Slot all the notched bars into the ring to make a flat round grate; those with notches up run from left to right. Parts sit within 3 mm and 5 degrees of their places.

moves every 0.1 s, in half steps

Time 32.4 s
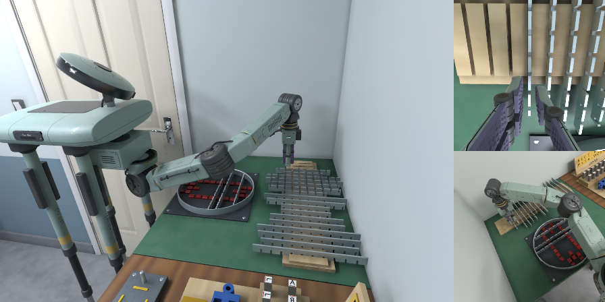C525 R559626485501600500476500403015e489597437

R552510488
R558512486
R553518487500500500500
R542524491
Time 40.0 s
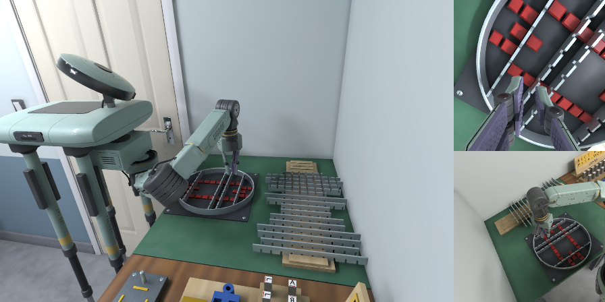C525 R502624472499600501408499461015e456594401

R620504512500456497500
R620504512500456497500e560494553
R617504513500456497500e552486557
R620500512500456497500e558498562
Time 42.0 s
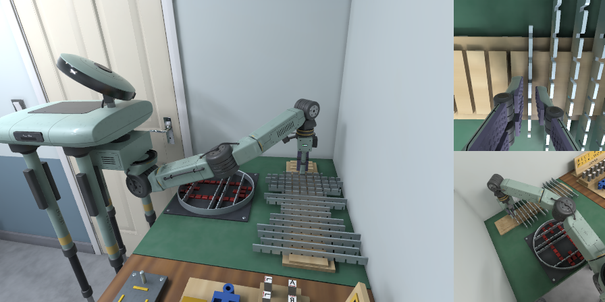C525 R571631475500600500477500403015e493600443

R501516498
R500508500
R500504500
hold
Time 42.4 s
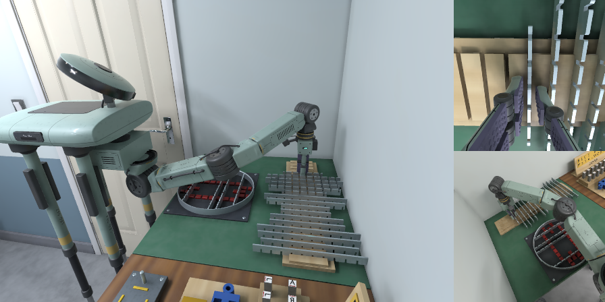C525 R571633475500600500477500403015e493601442

hold
R500498500501500498485
R500500500
hold
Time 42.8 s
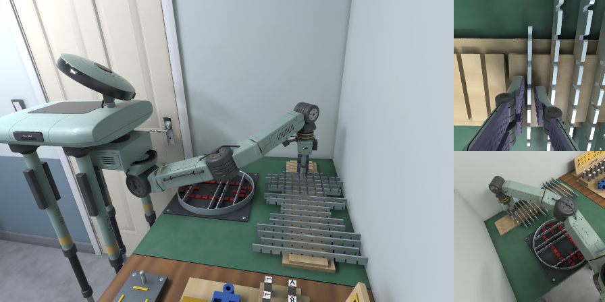C525 R571633475501600501477501403009e492601441

hold
hold
hold
hold
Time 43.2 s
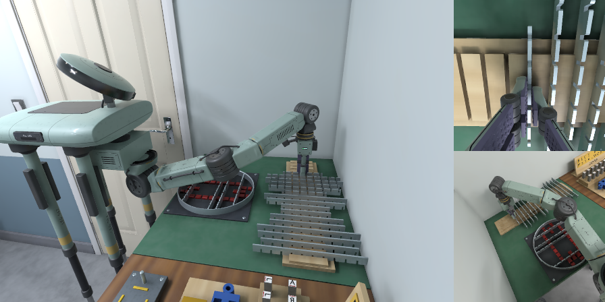C525 R571633475501600501477501403003e492602441

hold
R500482500
R498464499499502502500
R490454497500506500500
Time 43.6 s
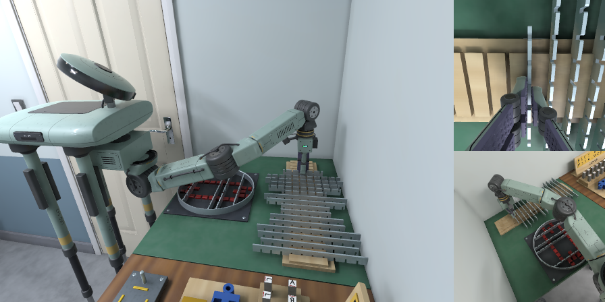C525 R571630475500600500476500403003e492600443

R478458492500514500500
R456468484500532500500
R436482480500546500500
R428494474500552500500
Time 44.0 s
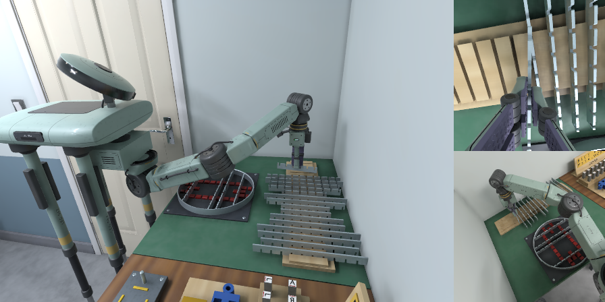C525 R562623472501600500456500410003e487596434

R425498474499554502500
R425500474500554503500
R425500474502554501500
R424500472502556501500
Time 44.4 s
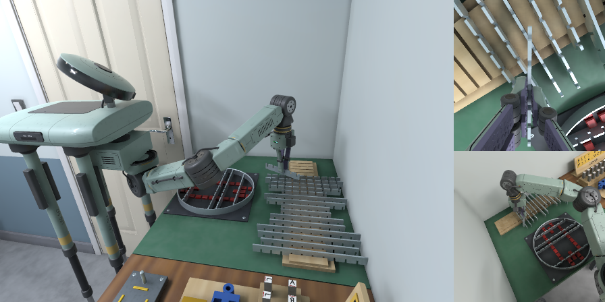C525 R547623467501600499425500434003e477595419

R423500474500556503500
R424500475500554503500
R425500474500554503500
R424500472499556502500
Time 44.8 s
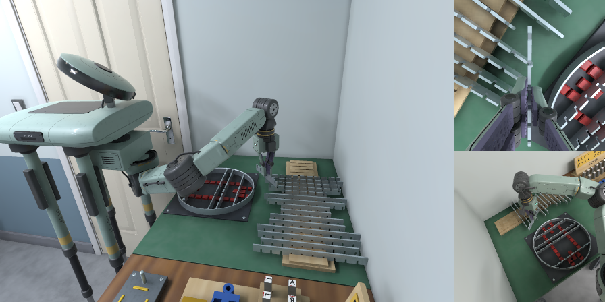C525 R530623462500600499405500470003e464592408

R425500474500556500500
R433502477502554501500
R439504480502554501500
R458508485500544503500
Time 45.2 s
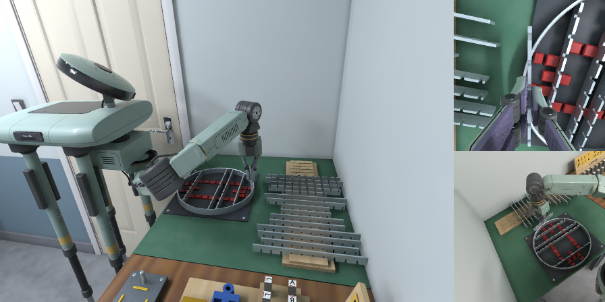C525 R515624457500600499400500510003e450589401

R474510491499530502500
R488508495500516500500
hold
hold
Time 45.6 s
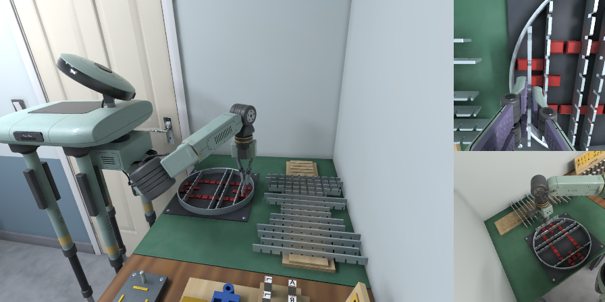C525 R512625456500600499403500524003e446588399

hold
R503510500502500501500
R503520500503500500500
R503526500
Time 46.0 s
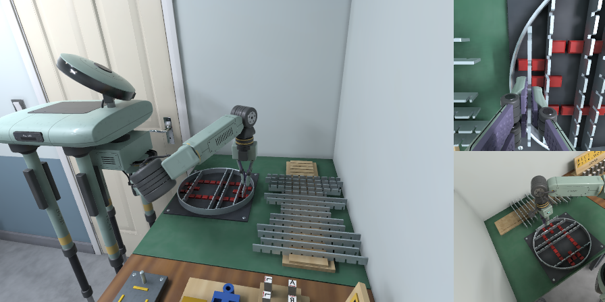C525 R512628456500600500403500524003e446589399

R500526500
R500524500
R500524500
R500520500
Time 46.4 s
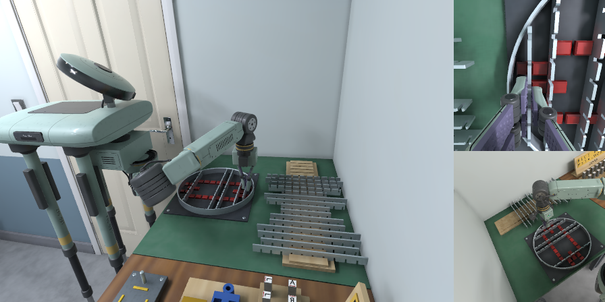C525 R512633456500600500403500524003e446592397

R500516500500500500510
R500508500500500500506
hold
hold
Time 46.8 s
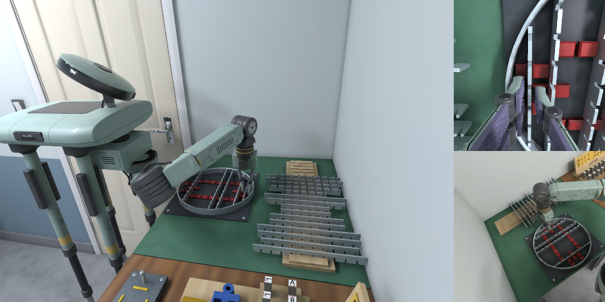C525 R512635455500600500403500524012e446593397

hold
hold
R500480500500496500500
R502462501500490500500
R509454505500472500500
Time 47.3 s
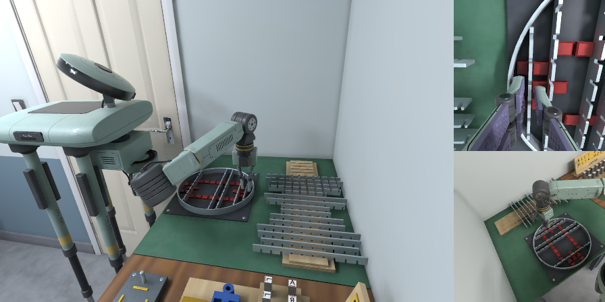C525 R512631456500600500402500521012e447591398

R518460510500454500503
R530472517500448500503
R539484522500446500500
R545494527500444500500
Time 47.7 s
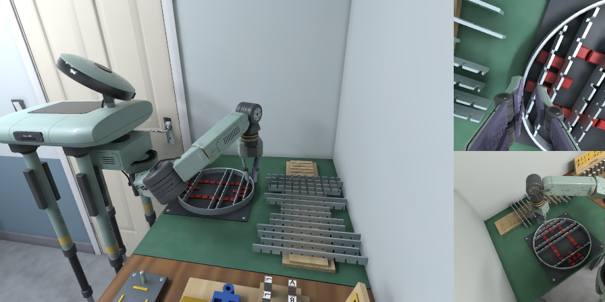C525 R517625458500600500401500490015e455593401

R546500526500444500500
R546502526500444500500
R546502526500446500500
R545502527500446500500
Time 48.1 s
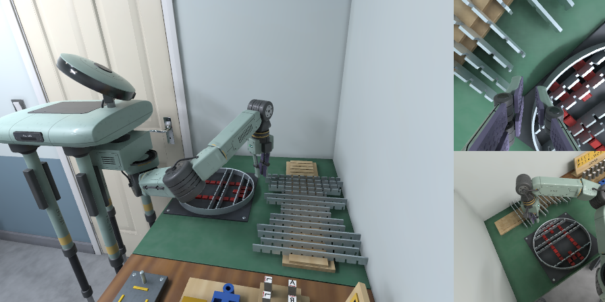C525 R528625464499600500416500446015e466596408

R545502527500444500500e533494535
R545502527501444498500e524480536
R543500526501446498500
R545502525501446498500
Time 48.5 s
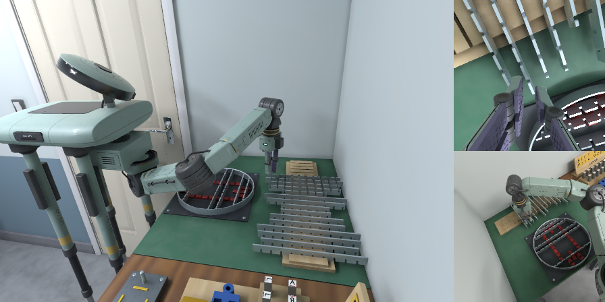C525 R538625470499600501445500417015e474595416

R542504525500448500500
R533506520498456499500
R522506514500470497500
R513506506501484498500
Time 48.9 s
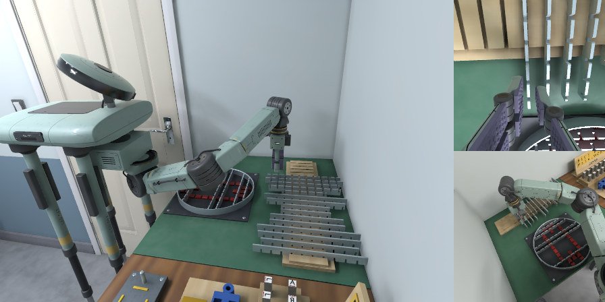C525 R546626474499600500474500403015e480597422

hold
R500500500
hold
hold
hold
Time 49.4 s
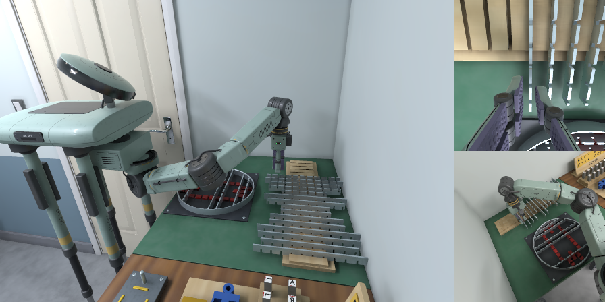C525 R546626475499600500476500403015e481598422

R524500494
R550502487498500499500
R574506484
R584506481
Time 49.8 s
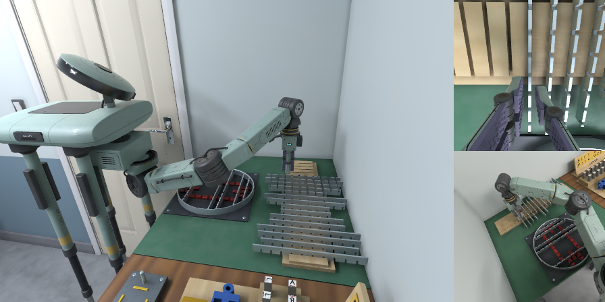C525 R558627471499600500476500403015e484598428

R581512482500500497500
R565518484
R542526488
R517530496
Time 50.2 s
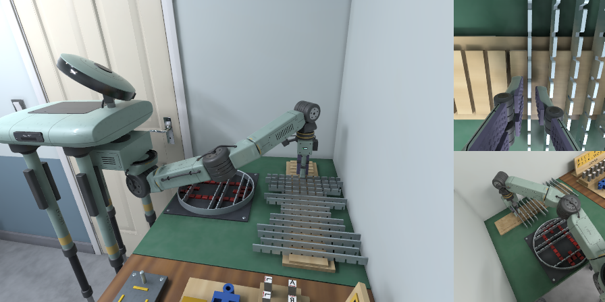C525 R569631468500600500476500403015e490600438

R504522498
R500510500
R500504500
R500502500
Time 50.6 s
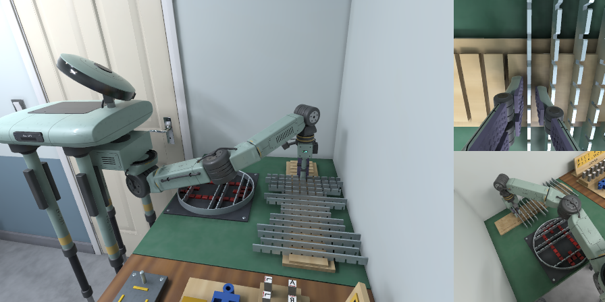C525 R570634468500600500476500403015e490601436

hold
R500500500500500500485
hold
hold
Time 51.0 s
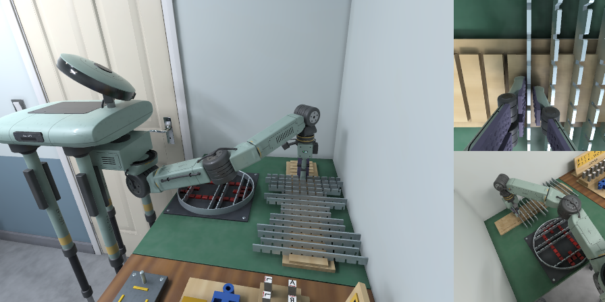C525 R570634468500600500476500403005e490601436

hold
hold
hold
hold
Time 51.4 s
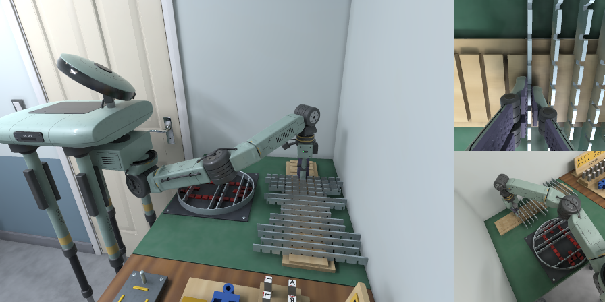C525 R570634468500600500476500403004e490601436

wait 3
R498500499
hold
hold
R500482500
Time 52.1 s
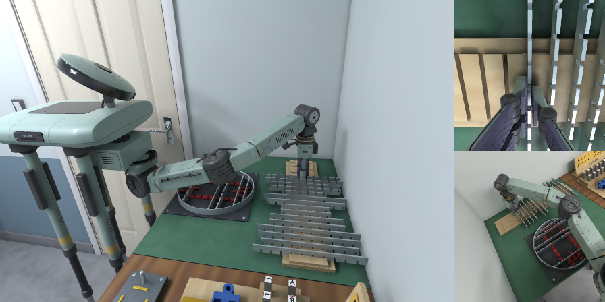C525 R570634468500600500476500403004e490601436

R497464500
R490454499500504500500
R477454499500512500500
R444466498500528500500
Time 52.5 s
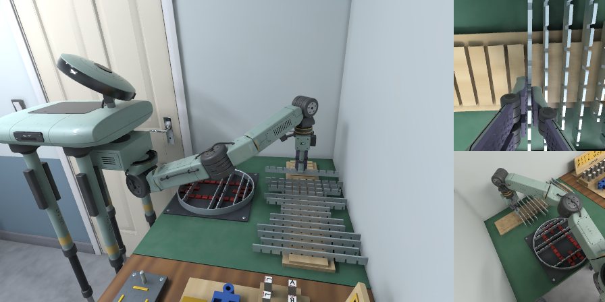C525 R566625468500600500469500405004e489597437

R412482496500542500500
R391492492500546500500
R385496494502548501500
R382498495500548503500
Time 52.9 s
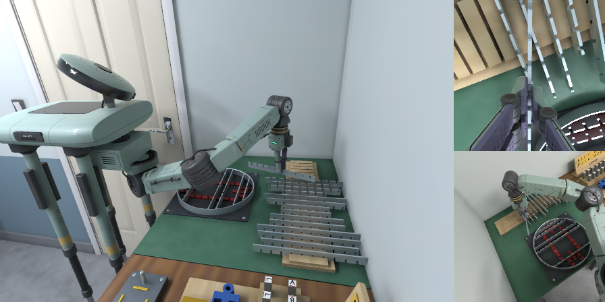C525 R543623467501600499439500421004e477595419

R380498493500548503500
R382498495500548503500
R383500496500548503500
R379500495500548503500
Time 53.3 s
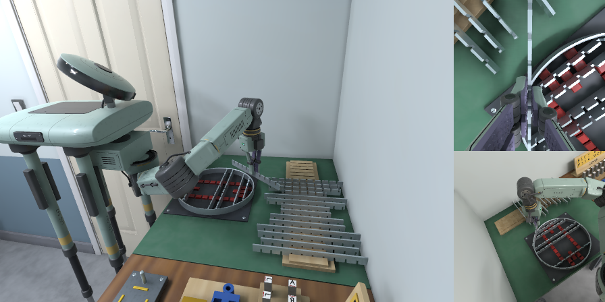C525 R517623467501600498415500447004e461592406

R380498493502548501500
R380498493502548501500e409474462
R383500496500548503500e407472471
R389500495500548503500e409476478
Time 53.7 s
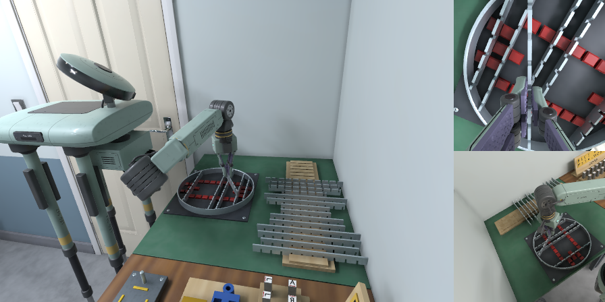C525 R492623466501600498402500480004e441586398

R400500497502548501500e413482482
R414500496502550501500e428490486
R432502497500548503500e453506484
R454506498500536503500e473510488
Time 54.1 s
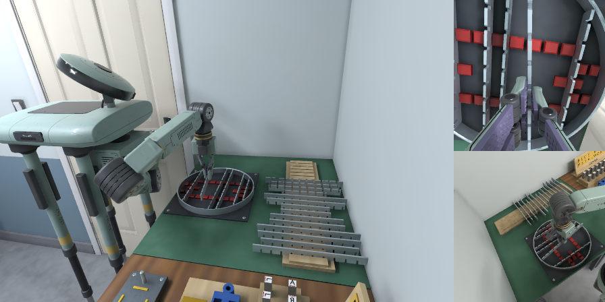C525 R475624465500600498401500515004e426585395

R474510499502526501500
R489508501502516501500
hold
hold
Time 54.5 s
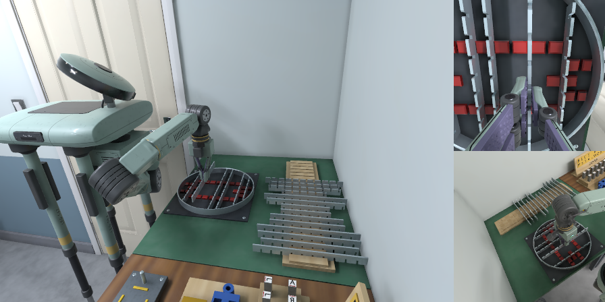C525 R473626465499600499403499525004e423585394

R500498500
R500500500
R500510500501500498500
R500520503503500497500
R500524503
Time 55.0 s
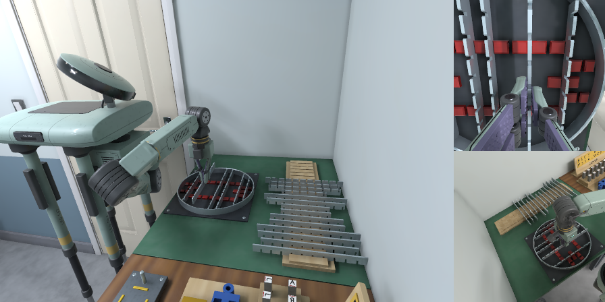C525 R473628466500600500403500525004e422586393

R500524500
R498524499
R500522500
R500520500
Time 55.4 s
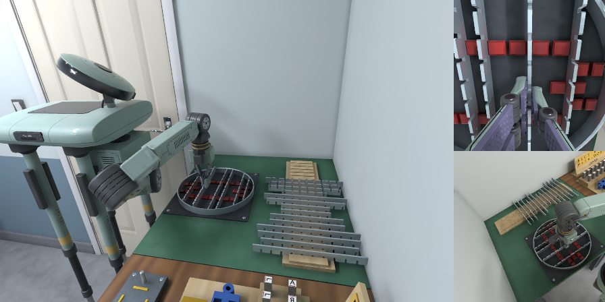C525 R473633466500600500403500525004e422588392

R500516500500498500510
R500510500500500500506
hold
hold
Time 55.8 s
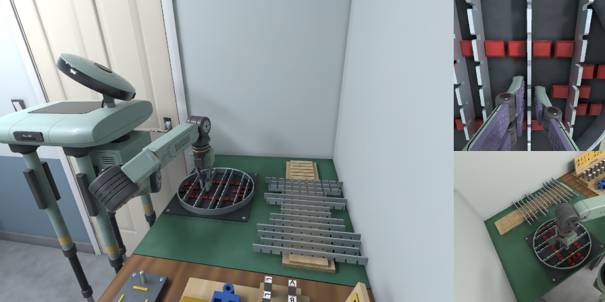C525 R473635466500600500403500525012e423589392

hold
hold
hold
hold
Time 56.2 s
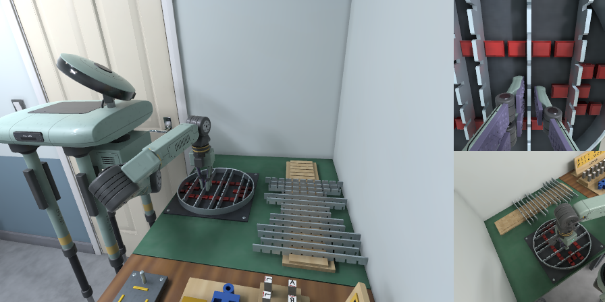C525 R473635466500600500403500525012e423589392

hold
hold
R500478500500494500500
R506458500500486500500
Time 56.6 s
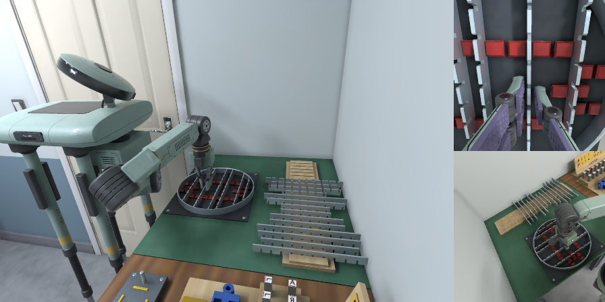C525 R473634466500600500403500523012e423589392

R526448501500472500500
R553452503500456500503
R577470505500446500503
R595490505500444500503e588518519
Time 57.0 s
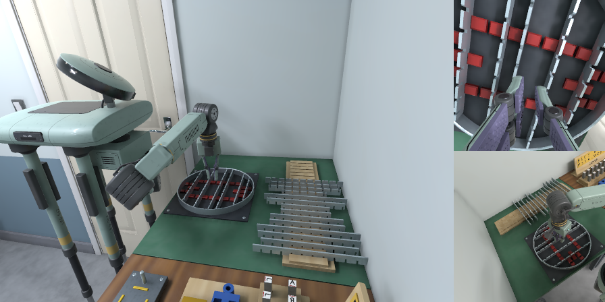C525 R483624466500600501400500494015e435590394

R603502505500446500500
R603504505500446500500
R604502507500444500500
R603504505500446497500e564506536
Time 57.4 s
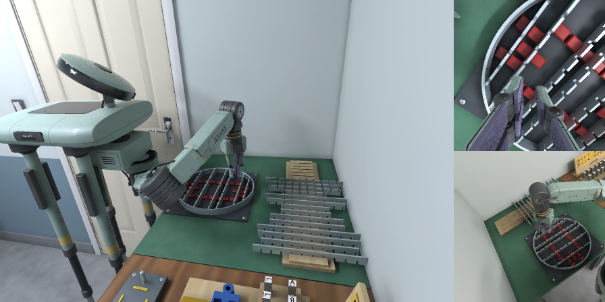C525 R505624467499600501411499454015e454596399

R603504505500446497500e552492538
R601502504500446497500e556500542
R600502506500444497500e560512543
R595504505500444497500e558514543
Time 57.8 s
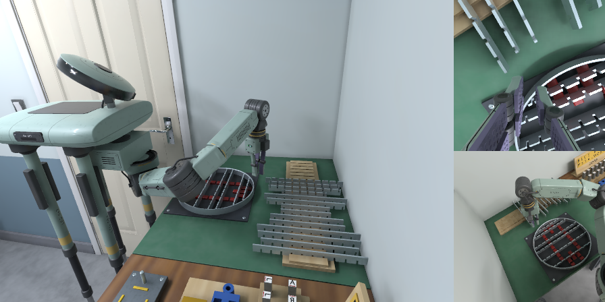C525 R527625467499600501437500423015e467596408

R581504503500446497500e542498540
R566504503500448497500e529490534
R547506500500456497500e521496525
R531508500500468497500
